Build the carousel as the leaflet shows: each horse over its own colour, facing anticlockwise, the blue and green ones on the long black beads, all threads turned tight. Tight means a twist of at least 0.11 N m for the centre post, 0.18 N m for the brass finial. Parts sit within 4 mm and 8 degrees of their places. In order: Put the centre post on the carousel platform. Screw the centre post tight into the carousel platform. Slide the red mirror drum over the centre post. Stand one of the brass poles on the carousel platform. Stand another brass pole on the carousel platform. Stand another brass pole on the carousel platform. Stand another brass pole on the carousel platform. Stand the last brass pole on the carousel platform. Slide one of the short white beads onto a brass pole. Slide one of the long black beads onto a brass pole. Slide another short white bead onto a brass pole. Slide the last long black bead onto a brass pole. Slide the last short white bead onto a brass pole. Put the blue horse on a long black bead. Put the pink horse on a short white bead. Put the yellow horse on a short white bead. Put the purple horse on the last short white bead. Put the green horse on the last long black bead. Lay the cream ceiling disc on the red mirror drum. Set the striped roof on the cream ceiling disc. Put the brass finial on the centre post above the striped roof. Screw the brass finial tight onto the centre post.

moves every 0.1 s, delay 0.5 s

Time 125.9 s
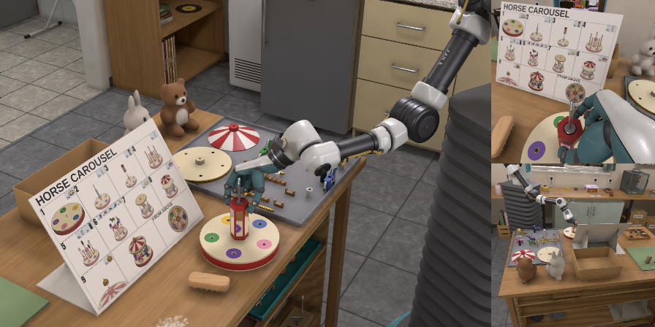C533 R495735572473585454413500550032t515514624i515580625m506544565r490541558l478541552e605698611

R509498522508500496500r500500502
R513497535512501494500r500500502l500500502
R516497543514501492500
R517497548516501491500
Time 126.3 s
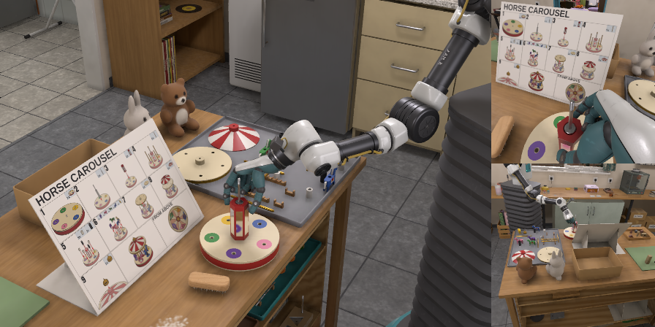C533 R495735572473585454413500550035t515512624i515581625m506544573r490541563l478540556e605698611

R517497550517500491500
R518498550517500491500
R518498550517501491500
R518498550517501491500
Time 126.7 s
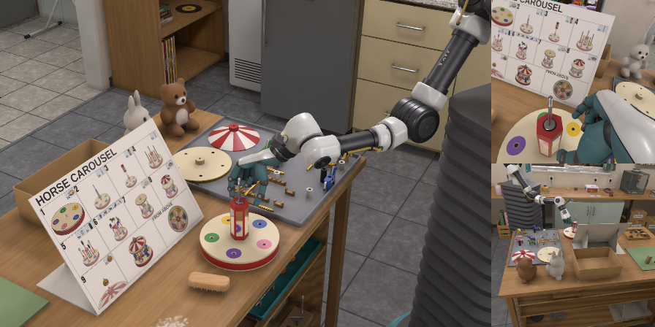C533 R499735582478591465414499550035t515512624i515581625m506543574r490541565l479539559e607699614

R518498549517501490500
R517498548516501491500
R515498544515501492500
R513498534512501494500
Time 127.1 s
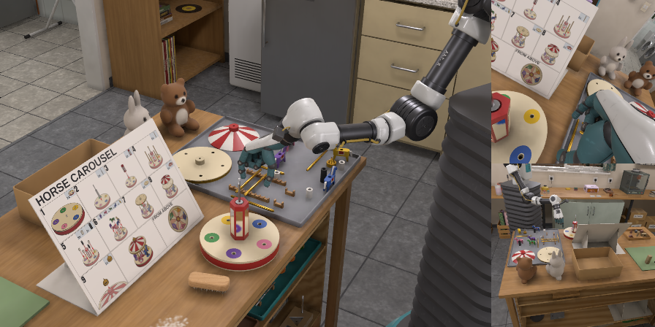C533 R506735603490598486414498550035t515512624i515581625m506543574r490541566l478540560e608702622

R509498523509500495500
R505499512
R502498504502500499500
hold
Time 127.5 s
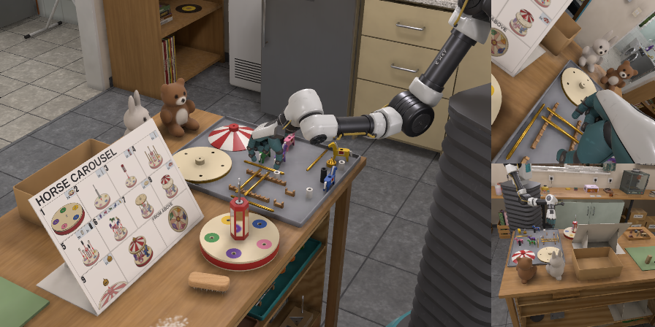C533 R513735624502600508414497551035t515512624i515581625m506543574r490541566l478540560e608704630

hold
hold
B503500500
B510500500
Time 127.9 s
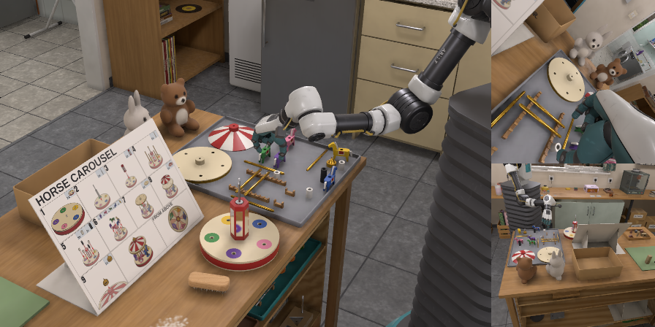C533 R516735633507598518414497551035t515512624i515581625m506543574r490541566l478540560e609704635

B521499499
B531499499
B537499499
B540499499
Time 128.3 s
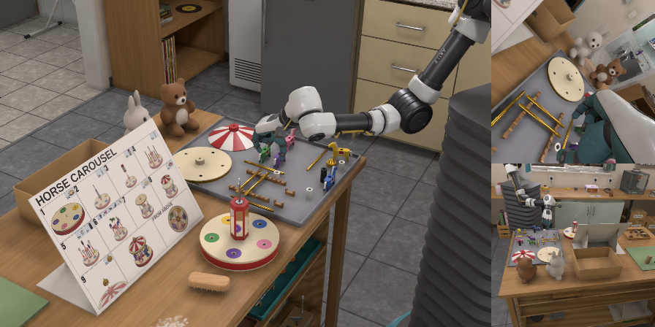C533 R516735633508598519414497551035t515512624i515581625m506543574r490541566l478540560e608704635

B540499498
B535499499
B527500499
B517500500
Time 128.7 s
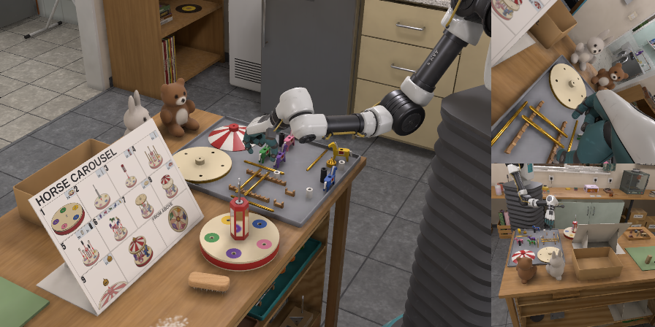C533 R505735628507598518414497551035t515512624i515581625m506543574r490541566l478540560e597704629

hold
hold
hold
hold
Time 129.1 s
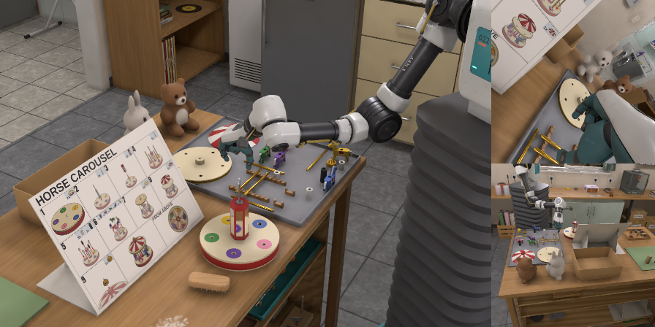C533 R492735621508598519414497552035t515512624i515581625m506543574r490541566l478540560e587704624

hold
hold
hold
hold
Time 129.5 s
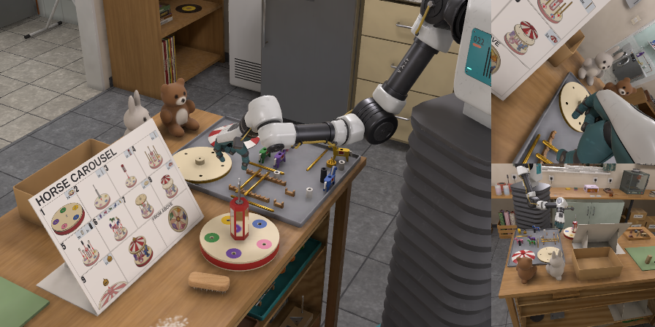C533 R491735620507598518414497552035t515512624i515581625m506543574r490541566l478540560e584705623

hold
R503499501t500501500i500499500
R505504506502500498500t500512500i500488500
R509511513504500497500
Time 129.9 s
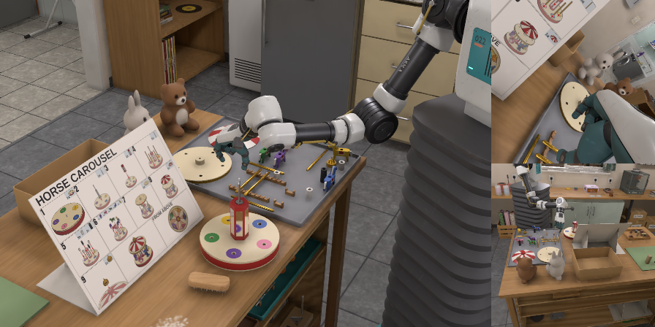C533 R490735620508598518414497552035t515512624i515581625m506543574r490541566l478540560e583704622

R513518521507501495500t500511500i501488500
R517523527509501493500t500510500i501489500
R518524529509501493500t500509500i500496500
R518525528509501493500t500503500i500496500
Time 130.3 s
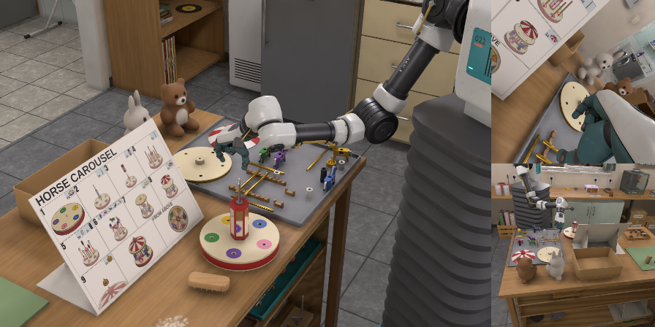C533 R491735620508598519414497552034t515513624i515580625m506543574r490541566l478540560e583704622

R514522521507501495500t500501500i500499500
R510518513505501496500t500503499i500495499m500500499l501500499
R505510506t500502500i500498500m500501500l501499500
Rt500506499i500495499m500500499r500500499l500500499
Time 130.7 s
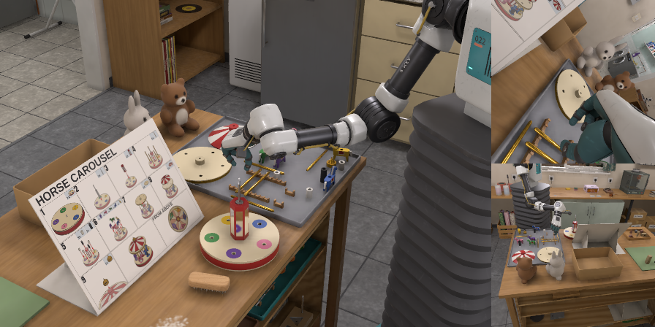C533 R496743630516595528415499552012t515527625i516565625m506543574r490541566l478540560e586706626

Rt500499500i500501500m500500501r500499500l500500501
Rt501505499i501495499m500500499r500500499l500500499
Rt500498501i500502501m500500501r500500501l500500501
hold
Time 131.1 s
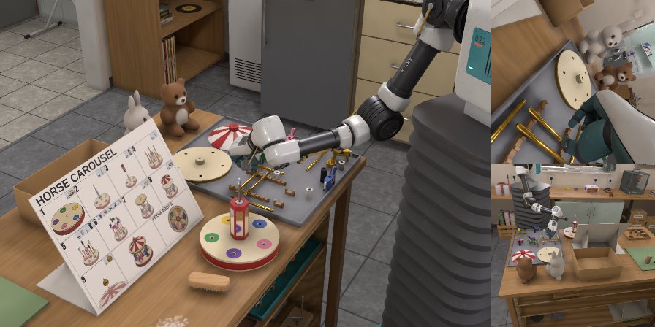C533 R501752638522591535415500553006t515531624i515562625m506543574r490541566l479540559e588707629

hold
R500498499
hold
hold
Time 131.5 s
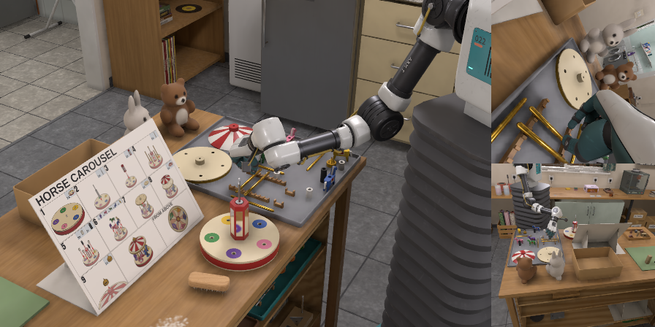C533 R501752638522591536415500553002t516534624i516559624m506544574r490540565l479539559e589707630

hold
R500507499
R500514499500499500500
R500517499
R500513499
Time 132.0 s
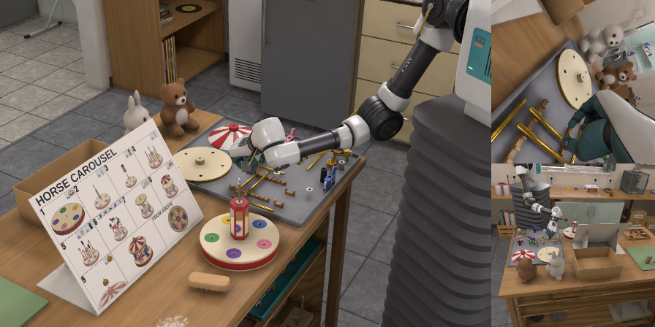C533 R501752638522591536415500553005t515532625i516561626m506544575r490540566l478539560e588707630

R501509499
R501506499
hold
R501500499501500500500
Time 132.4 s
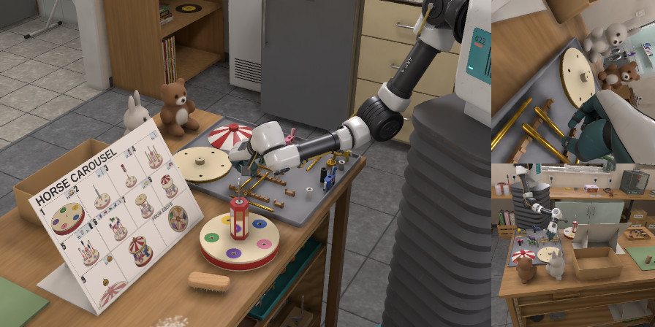C533 R500756638522591536415500553005t515532625i516561626m506544575r490540566l478539560e588707629

hold
hold
hold
Rt500506500i500495500
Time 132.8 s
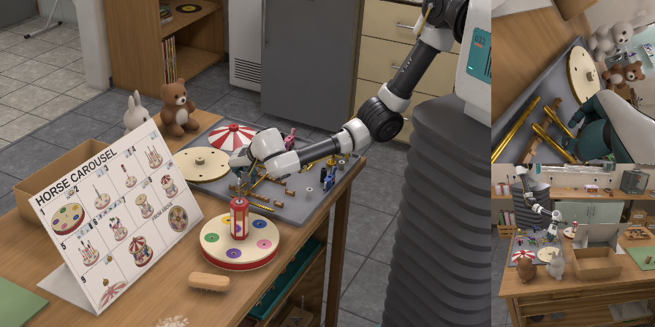C533 R500760638522591536415500553005t515532625i516561626m506544575r490540566l478539560e588707628

hold
Rt500507500i501494500
Rt500501499i501494500
Ri501494500
Rt500507498i500495498m500500499r500500499l501500499
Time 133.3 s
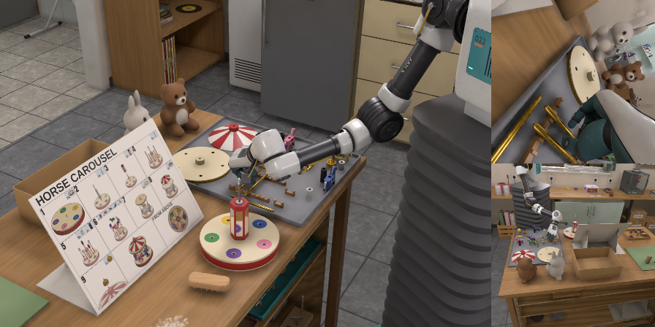C533 R500760638522590536415500553005t515532625i516561626m506544575r490540566l478539560e588707627

Rt501513497i501492497m500500497r500500498l501500498
Rt502518495i502490495r500500497l501500497
R501494500i502491496m500500497r500500497
R501488500t502515495m500500497r500500497l501500497
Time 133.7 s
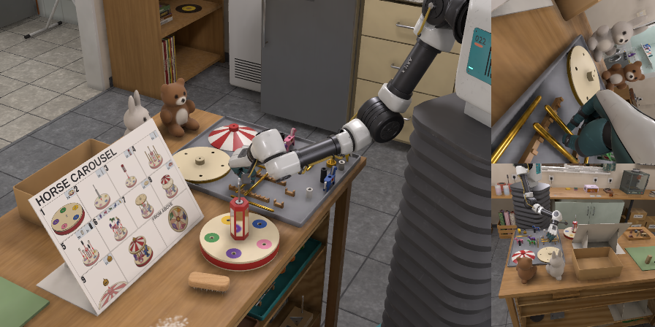C533 R500760637522590536415500553000t515535625i516555627m506544575r490540566l478539560e588707627

R500480498498500501500i502488495m500500497r500500497
R499476493495499502500
R496476487490498503500t501512496m500500497r500500497l500500498
R494481479485496505500
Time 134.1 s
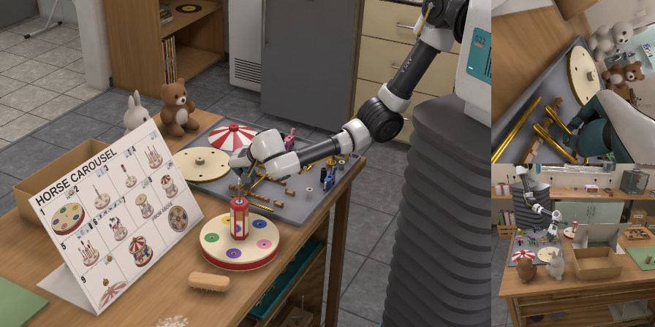C533 R500760638522590536415500553000t515537625i516554626m506544572r490540564l479539558e588707628

R492485474482495506500
R492487472481495506500t502512496m500500497r500501498l500501498
R491486472480495506500
R491487472480495506500
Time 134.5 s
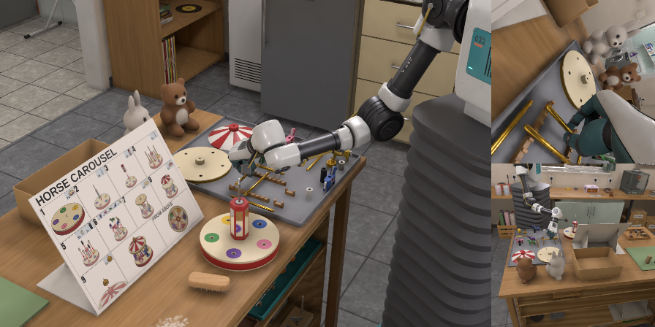C533 R500753636520592532414501552000t515539624i517556626m506544569r490540561l479539555e589707629

R491488472480495506500m500501498r500501499l500501499
R492488472480495507500
R492488472480495507500
R491488473480495507500r499501499l500501499
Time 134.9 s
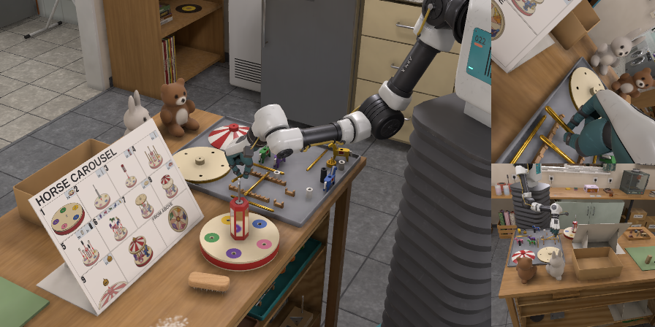C533 R496748625512599510411506545000t515539624i517556626m506544565r490540558l479540553e589707632

R491488472480495506500
R491488472480495506500
R491489473481495506500
R491489473481495507500
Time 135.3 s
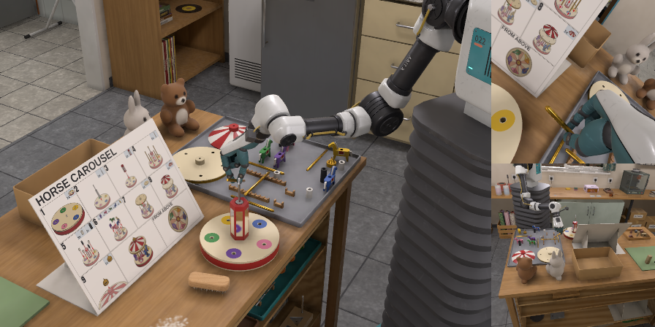C533 R492744613504599484408509537000t515539624i517556626m506545563r490541557l478541552e590707636

R491490472480495507500
R491490472480495507500t503512496r500501499
R490490472480495506500
R490489472480495506500
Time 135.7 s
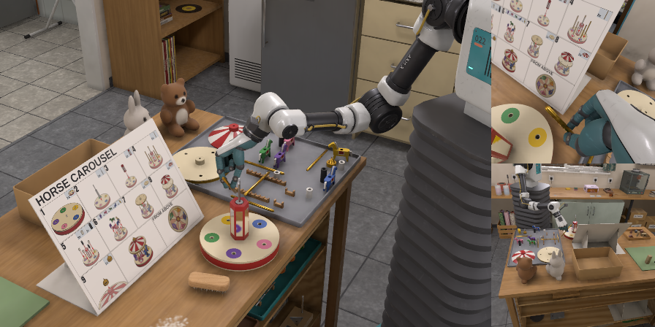C533 R488740601498591458404511527000t515539624i517556626m506545563r490542556l478542551e589706639

R490490472480495506500
R491490471480495507500
R491495472481496506500
R492504475483496506500
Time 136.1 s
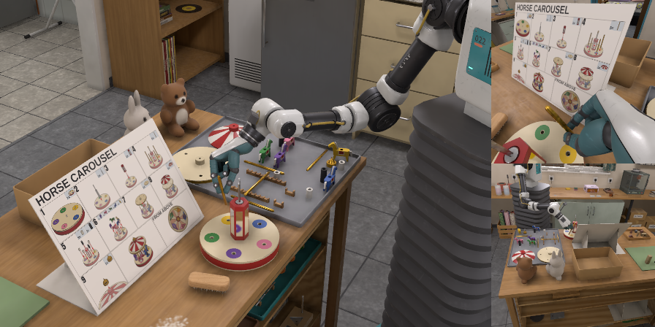C533 R484736589494576435402508518000t515539625i517556626m506545563r490543556l478542551e589705640

R495513482488497504500
R498517491
R500514497
R502508500500500500500
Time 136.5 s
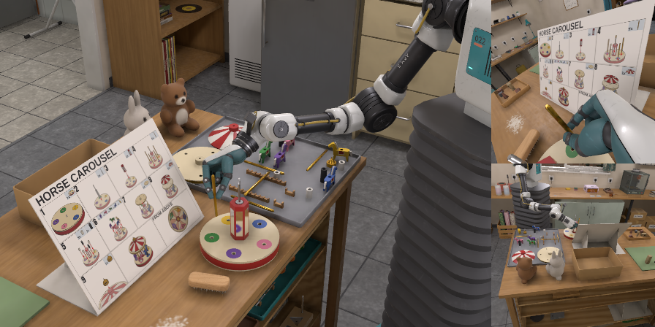C533 R480732577494555416401503509000t515538625i517556626m506545563r490543556l478542551e586705638

R502501500
hold
hold
R502501499501500499500
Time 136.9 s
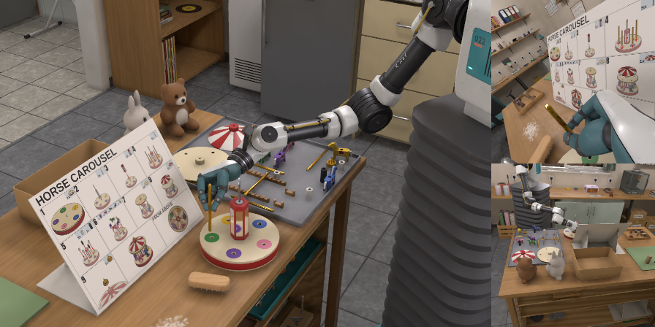C533 R477737571495542410400500506000t515538625i517556626m506545563r490543556l478542551e582703634

R502505498503501498500
R502506498
R502505498t503511497i501486495
R502504499501500500500
R502504499
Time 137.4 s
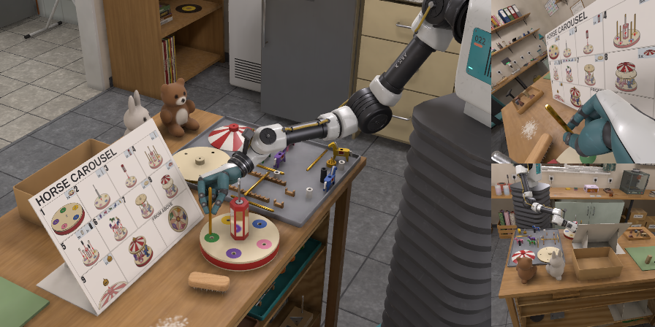C533 R477738571495542409400500506000t515538625i517556626m506545563r490543556l478542551e581703633

R501502500
Rt502514495i502488495
hold
hold
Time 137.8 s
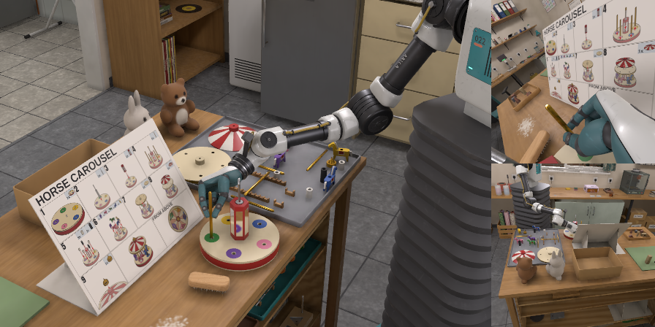C533 R478741571495545411400502507000t516538625i516556626m506545563r490543556l478542551e582703632

hold
hold
R501503499
R501507499
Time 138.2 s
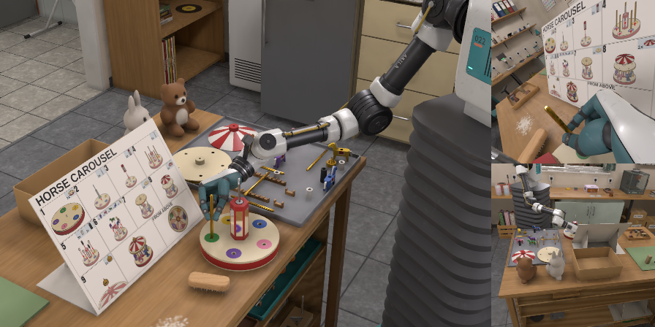C533 R478743571495545411400502507000t516537625i516555626m506545563r490543556l478542551e581703631

R501509499500500499500
R501507499
hold
R502500499
hold
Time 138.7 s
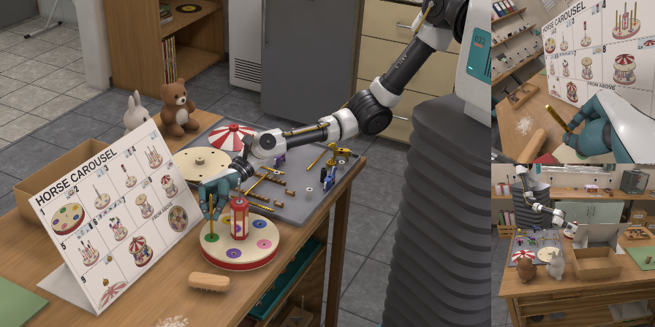C533 R478743571495545411400502507000t516538625i516555625m506545563r490543556l478542551e581703631

hold
R501498500
Rt501506498i501493498
Rt501500500i500499500
